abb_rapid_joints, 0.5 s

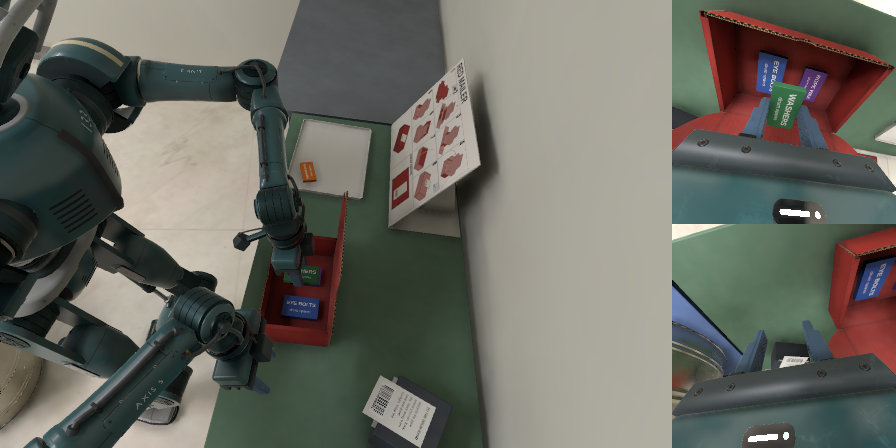R joints 91 57 -91 119 72 -80 62, 465 -226 146, 34 -1 -94, -2 100 -1, 50. L joints 91 13 -96 89 80 -82 79, 491 -8 118, 20 0 -98, -2 100 -1, 39. Torso joints 350. Base. Camera 549 -448 867, 1 61 -79, 99 10 8
T_ROB_R: MoveAbsJ [90.5,57.2,-91.2,118.9,72.1,-80.4,62.1], vmax, fine, tool0;
T_ROB_R: g_MoveTo 50.1;
T_ROB_L: MoveAbsJ [91.2,12.6,-95.7,88.5,80.0,-81.9,78.5], vmax, fine, tool0;
T_ROB_L: g_MoveTo 39.1;
Set_torso [350.2];
Set_base [0.0,0.0,0.0];

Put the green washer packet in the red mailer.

T_ROB_R: MoveAbsJ [90.4,57.4,-91.2,119.0,72.1,-80.2,62.1], vmax, fine, tool0;
T_ROB_L: MoveAbsJ [84.3,5.7,-100.5,79.8,74.6,-75.1,78.5], vmax, fine, tool0;
T_ROB_L: g_MoveTo 31.2;
Set_base [0.0,-0.1,0.0];
